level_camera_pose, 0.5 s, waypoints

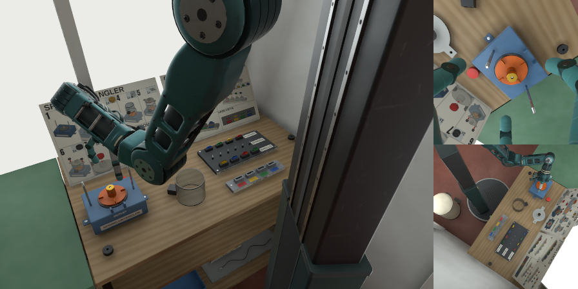R -293 558 661, 0 100 0, -63 0 -78, 113, tips 0 -65 153, 56 32 153, -56 32 153. Base. Camera 759, 0 60 80, 100 0 0
R427639415500600500437500422113t500500500i500500500m500500500 B500500500

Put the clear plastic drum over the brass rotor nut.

R470654427500600500405500469113t500501500i499500500m501500500
